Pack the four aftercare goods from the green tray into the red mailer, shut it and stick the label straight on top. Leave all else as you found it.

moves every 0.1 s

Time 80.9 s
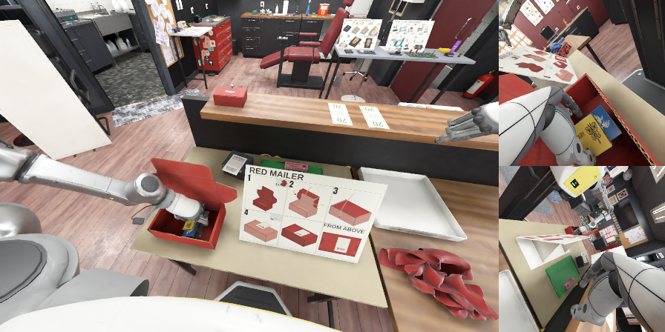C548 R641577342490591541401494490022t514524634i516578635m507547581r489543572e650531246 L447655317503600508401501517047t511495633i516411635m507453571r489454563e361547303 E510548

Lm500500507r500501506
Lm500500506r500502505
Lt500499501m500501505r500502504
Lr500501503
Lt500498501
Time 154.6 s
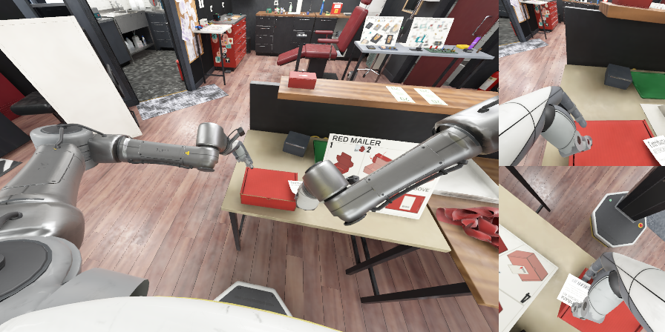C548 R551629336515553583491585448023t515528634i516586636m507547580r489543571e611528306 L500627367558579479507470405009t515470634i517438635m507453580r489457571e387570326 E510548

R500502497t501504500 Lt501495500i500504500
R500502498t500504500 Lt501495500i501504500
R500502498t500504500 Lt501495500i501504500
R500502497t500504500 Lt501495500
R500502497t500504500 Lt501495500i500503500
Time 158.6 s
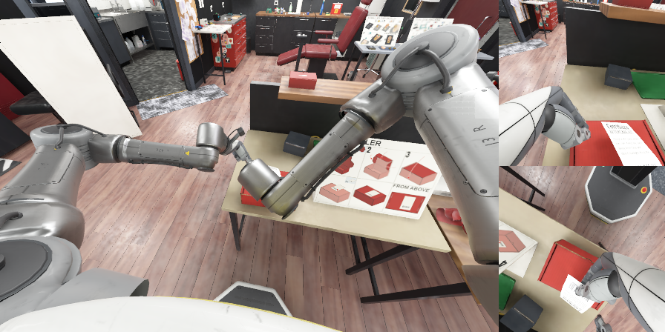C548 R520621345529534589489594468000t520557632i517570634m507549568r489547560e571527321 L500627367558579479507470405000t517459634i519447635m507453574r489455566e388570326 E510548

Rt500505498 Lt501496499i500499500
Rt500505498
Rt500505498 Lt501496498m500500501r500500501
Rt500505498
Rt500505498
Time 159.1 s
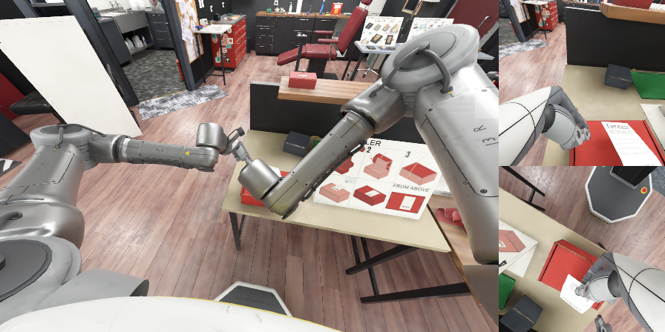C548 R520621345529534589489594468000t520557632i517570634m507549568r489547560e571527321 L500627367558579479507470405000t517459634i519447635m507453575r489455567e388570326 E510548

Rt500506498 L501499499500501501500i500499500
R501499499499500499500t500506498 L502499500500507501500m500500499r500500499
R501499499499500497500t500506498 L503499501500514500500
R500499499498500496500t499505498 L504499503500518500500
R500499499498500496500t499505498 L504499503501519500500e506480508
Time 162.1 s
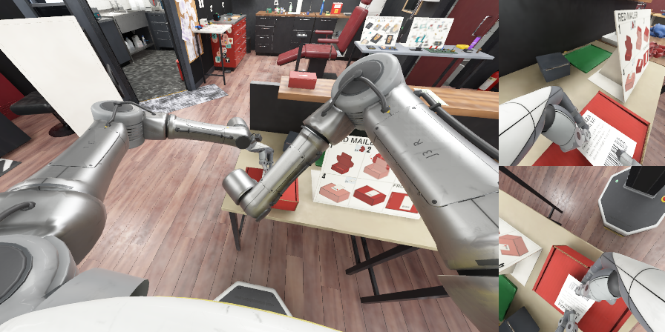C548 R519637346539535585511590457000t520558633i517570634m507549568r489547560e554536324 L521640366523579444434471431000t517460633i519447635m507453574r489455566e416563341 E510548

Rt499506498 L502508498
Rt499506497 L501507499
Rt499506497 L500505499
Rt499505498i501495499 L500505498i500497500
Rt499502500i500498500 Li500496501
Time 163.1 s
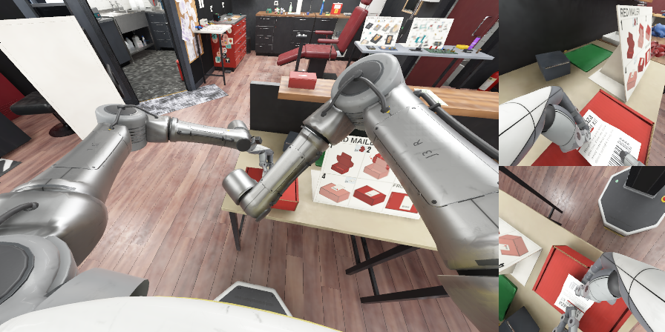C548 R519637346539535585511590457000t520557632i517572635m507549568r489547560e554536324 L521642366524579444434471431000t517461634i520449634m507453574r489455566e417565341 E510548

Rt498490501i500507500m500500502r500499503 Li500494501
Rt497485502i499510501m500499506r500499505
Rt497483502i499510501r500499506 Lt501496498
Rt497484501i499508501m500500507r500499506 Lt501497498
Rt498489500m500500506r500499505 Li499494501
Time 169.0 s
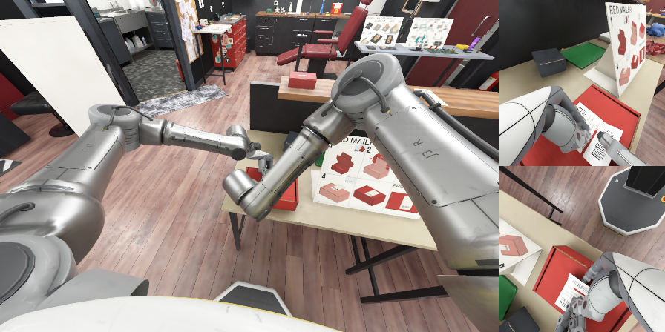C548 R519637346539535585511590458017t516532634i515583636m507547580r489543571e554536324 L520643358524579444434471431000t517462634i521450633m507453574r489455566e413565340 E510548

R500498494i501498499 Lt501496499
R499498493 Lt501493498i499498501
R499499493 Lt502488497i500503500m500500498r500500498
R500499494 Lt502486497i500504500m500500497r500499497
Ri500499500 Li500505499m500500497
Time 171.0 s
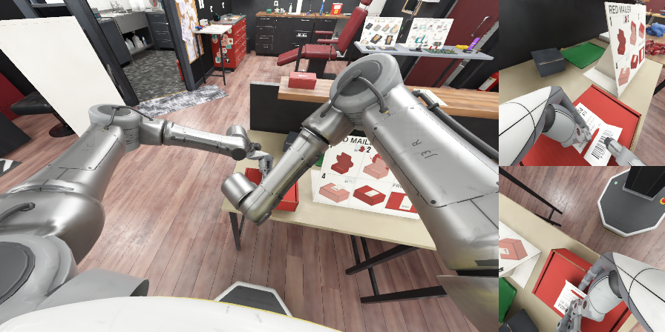C548 R518636343539535585511590458011t516532634i516570636m507547580r489543571e553536324 L520643358524579444434471431000t516462636i519452633m507453574r489456566e413565340 E510548

R500500495 Lr500501504
R500500495 Lm500500503r500500503
R500500495
R500500495 Lr500500501
R500499494
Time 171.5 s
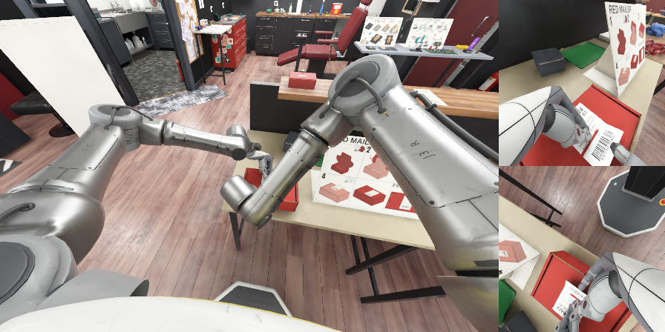C548 R518636341539535585511590458011t516532634i516570636m507547580r489543571e552536324 L520643358524579444434471431000t516462636i519452633m507453579r489456571e413565340 E510548

R500499493 Lm500500501
R500500494
R500500496
hold
hold
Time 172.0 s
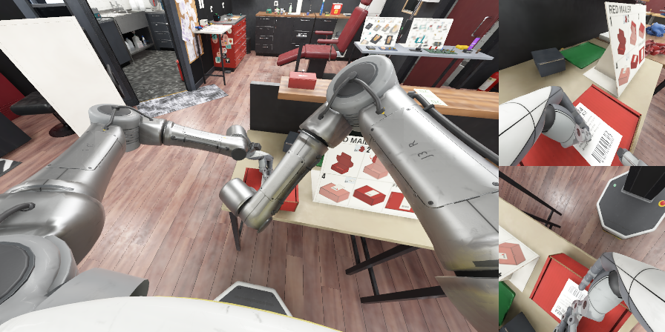C548 R517636338539535585511590457011t516532634i516570636m507547580r489543571e552537324 L520643358524579444434471431000t516462636i519452633m507453580r489457571e413565340 E510548

R506491495499501503500 L499500499
R513482491499502506500t500498500i500501500e522481498 L499495499
R519479490498503508500t499495500i500505500 L500492499
R522481492498504508500t499492500i500508500 L501490496t501493499
R528484496498504508500t499490500i500511500 L500489487
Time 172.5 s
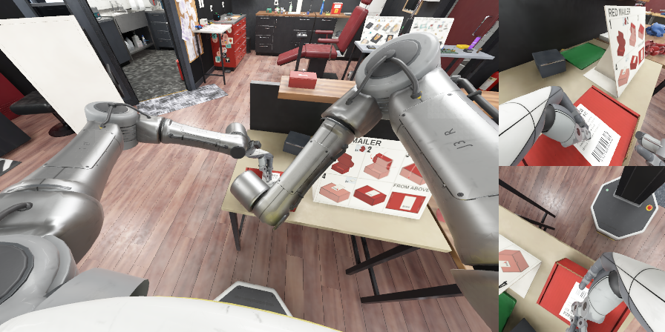C548 R524629335539541582500589455017t515528634i517574636m507547580r489543571e564528322 L520640358523579444434471431000t517460636i519447635m507453580r489457571e412563339 E510548

R532488499498503509500t498489500i500511500 L498492478i499498501e492493498
R534490501498503509500t499491500i500508500 L497498473e492499497
R534490501498504509500 L496503474
R534491502498504508500 L497508482t501493498i500503499m500500499
R532492502498503508500 L499510491r500500499
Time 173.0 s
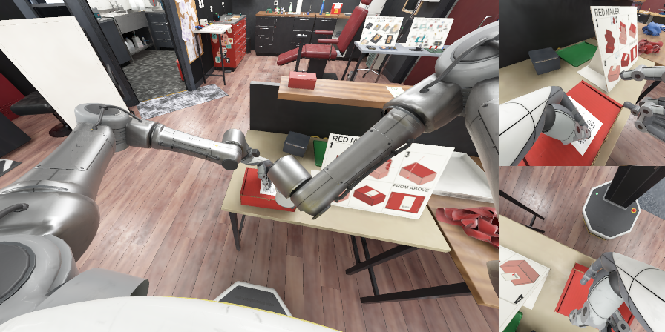C548 R541624335536551578483586452034t513516634i517585636m507547580r489543571e591523315 L518640347523580444434471431000t517457636i518444636m507453580r489457571e407564338 E510548

R520495501499502505500 L501510497m500500498
R508498500 L501507499
L499506499r500500499
L499506498i500501500m500500499
Lt501493498
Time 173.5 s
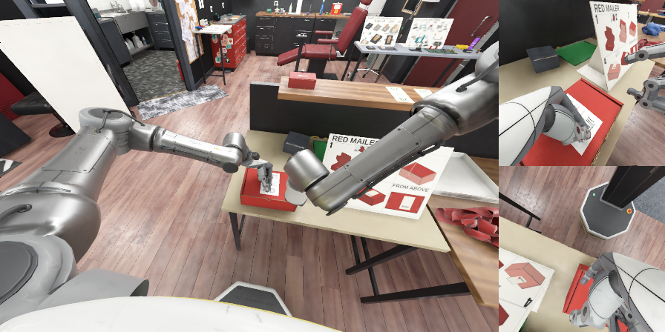C548 R546623336535553577478585452034t513516634i517585636m507547580r489543571e599522311 L518643347524580444433471431000t517459636i518447635m507453578r489457569e408566338 E510548

Lt501494498i500499500
Lt501496498i500496501m500500501
Lr500500501
Lt501495498i499494501m500500502
Li499495501r500500502
R500499499 Lt501494498r500500501
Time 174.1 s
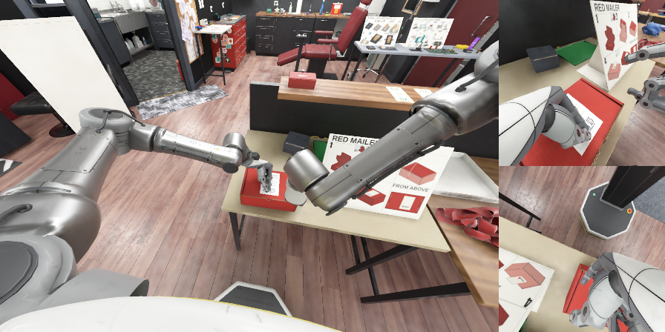C548 R546623336535553577478585452034t513516634i517585636m507547580r489543571e599522311 L518643347524580444434471431000t517461635i519449634m507453580r489457571e407566338 E510548

hold
hold
Lt501493498i500496501m500500499r500500499
hold
R499499499 Li500495501m500500498r500500498
L499504497
Lt501494498
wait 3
Lm500500499r500499499
Lm500500498
Li500495501
L499503497i500495501r500500499
L499496497i500494501
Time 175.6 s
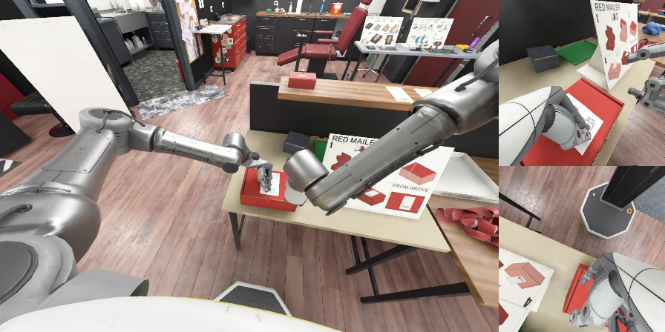C548 R545623336535553577478585452034t513516634i517585636m507547580r489543571e599522311 L518643347524580444434471431000t517461635i520449634m507453576r489456568e407566338 E510548

L499485497i500494501
L497475499t500501499i499490501
L491472502t498516500i499476503m500500502r500500502
L480474508t495528500i498468501m500500504r500501504
L469477513t496526500i498472500e480474493
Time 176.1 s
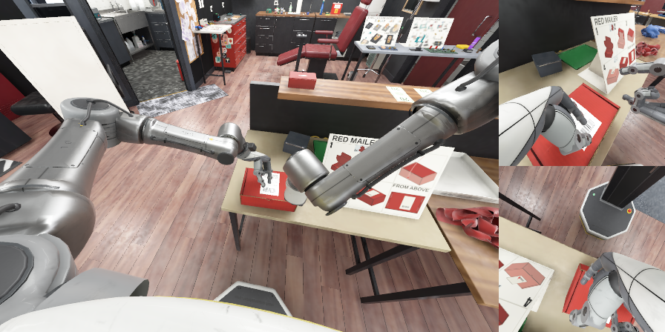C548 R545623336535553577478585452034t513516634i517585636m507547580r489543571e598521311 L514632349523580444434471431017t515473635i519426638m507453578r489456569e402558337 E510548

L462479515t498515499i498485498e477475490
L461480516t499504499e476479488
Re501501500 L461480516i499500499e478482487
L461480516t500499500
L461480516i500501500
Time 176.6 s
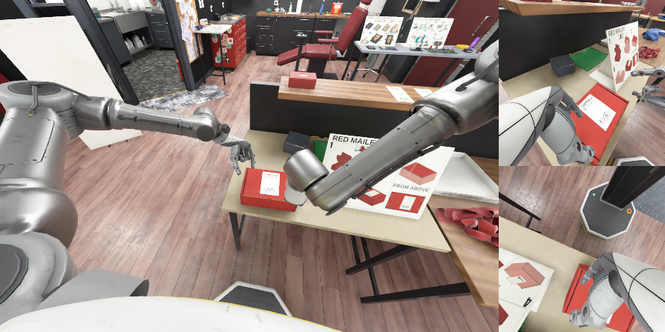C548 R545623335535553577478585452034t513516634i517585636m507547580r489543571e599521311 L494622357524580444434471431038t513486634i516412636m507453580r489457571e389546329 E510548

L461480516t500499500i500501500
L462480516t500499500i500501500
L463480516i500501500
L475486511t500499500
L489494504i500501500
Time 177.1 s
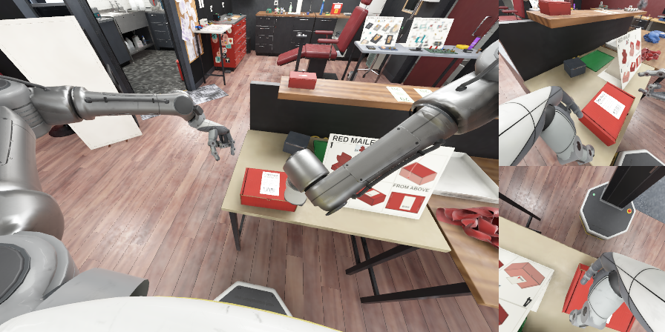C548 R546623336535553577478585452034t513516634i517585636m507547580r489543571e599521311 L475613366524580444434471431036t513485634i517413636m507453580r489457571e380542322 E510548

hold
hold
hold
hold
hold
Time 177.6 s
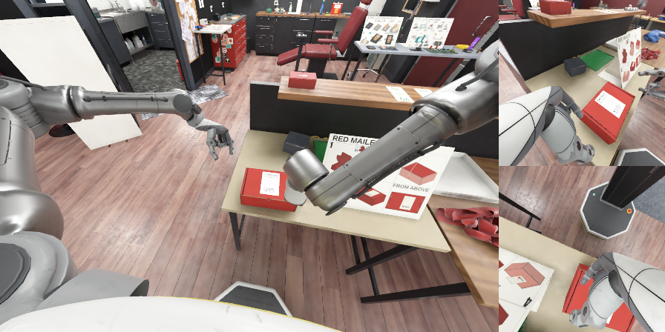C548 R545623336535553577478585452034t513516634i517585636m507547580r489543571e599521311 L474613366523579444434471431036t513485634i517414636m507453580r489457571e380542322 E510548

hold
hold
hold
hold
hold
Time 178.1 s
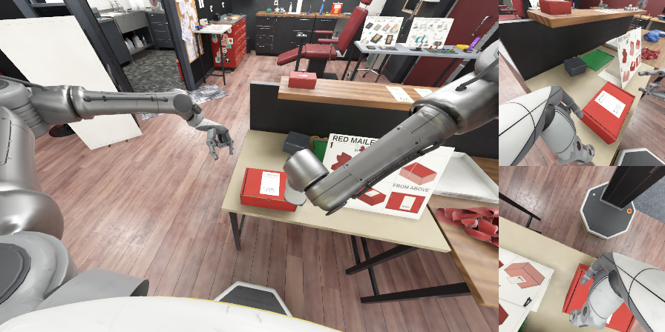C548 R545623336535553577478585452034t513516634i517585636m507547580r489543571e599521311 L474613366523579444434471431036t513485634i517414636m507453580r489457571e380542322 E510548

done
